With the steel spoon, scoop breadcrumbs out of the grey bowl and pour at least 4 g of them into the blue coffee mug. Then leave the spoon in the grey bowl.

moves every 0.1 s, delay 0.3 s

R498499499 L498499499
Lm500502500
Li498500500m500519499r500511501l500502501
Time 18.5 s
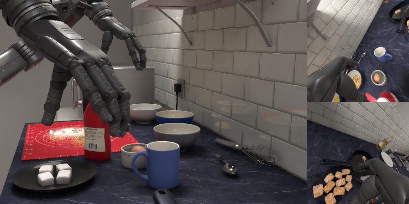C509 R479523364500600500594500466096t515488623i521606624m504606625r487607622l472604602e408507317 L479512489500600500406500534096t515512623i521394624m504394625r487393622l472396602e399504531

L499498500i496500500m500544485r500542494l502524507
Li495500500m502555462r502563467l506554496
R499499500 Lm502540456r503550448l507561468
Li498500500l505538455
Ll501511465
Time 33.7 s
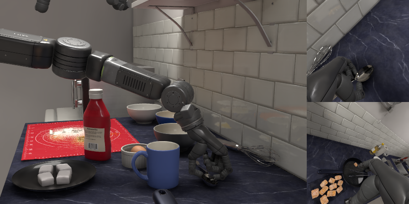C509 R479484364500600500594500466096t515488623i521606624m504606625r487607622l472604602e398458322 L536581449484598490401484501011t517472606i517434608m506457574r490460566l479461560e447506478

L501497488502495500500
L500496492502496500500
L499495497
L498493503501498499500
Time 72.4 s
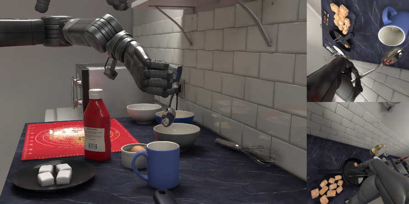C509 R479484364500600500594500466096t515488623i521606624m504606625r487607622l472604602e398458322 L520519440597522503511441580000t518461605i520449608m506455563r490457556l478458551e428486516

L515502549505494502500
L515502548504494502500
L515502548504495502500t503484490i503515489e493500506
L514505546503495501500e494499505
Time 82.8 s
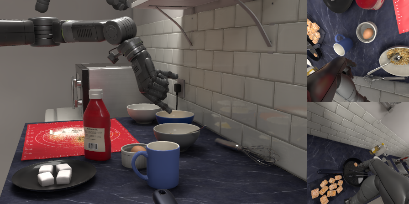C509 R479484364500600500594500466096t515488623i521606624m504606625r487607622l472604602e398458322 L515531486586545525518427566071t515512623i515396624m506456574r490459566l478460559e414487528

hold
hold
hold
hold
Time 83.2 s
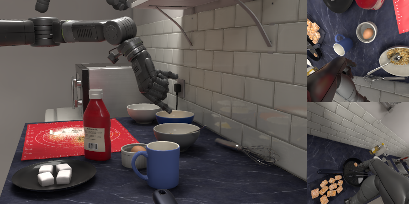C509 R479484364500600500594500466096t515488623i521606624m504606625r487607622l472604602e398458322 L515531486586545525518427566071t515512623i515396624m506456574r490459566l478460559e414487528

hold
hold
hold
hold
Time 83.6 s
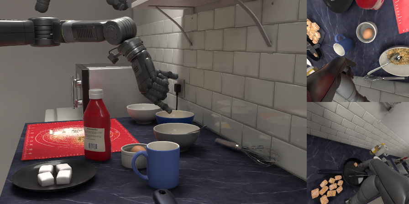C509 R479484364500600500594500466096t515488623i521606624m504606625r487607622l472604602e398458322 L515531486586545525518427566071t515512623i515396624m506456574r490459566l478460559e414487528

hold
hold
hold
hold
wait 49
done
